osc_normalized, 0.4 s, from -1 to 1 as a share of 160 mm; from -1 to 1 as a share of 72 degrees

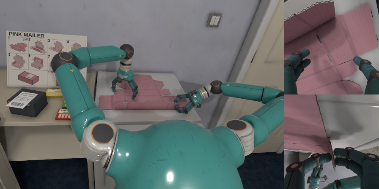R 453 -143 30, 3 83 -55, -99 -4 -12, 4, tips 0 -9 129, 12 12 129, -12 13 131. L 545 120 55, 0 -1 -100, 49 87 -1, 99, tips 0 59 145, 12 -58 147, -12 -57 147. Base. Camera -311 214 627, 81 -18 -55, -15 -98 11

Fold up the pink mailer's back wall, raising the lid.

[-0.007, -0.165, 0.105, 0.000, 0.000, 0.000, 0.25, 0.000, -0.137, 0.006, 0.000, 0.110, 0.011, 0.000, 0.109, 0.000, -0.039, 0.306, 0.004, -0.003, -0.002, -0.412, -0.32, 0.000, -0.044, 0.005, 0.000, 0.046, -0.002, 0.000, 0.051, -0.002, 0.000, 0.000, 0.000]
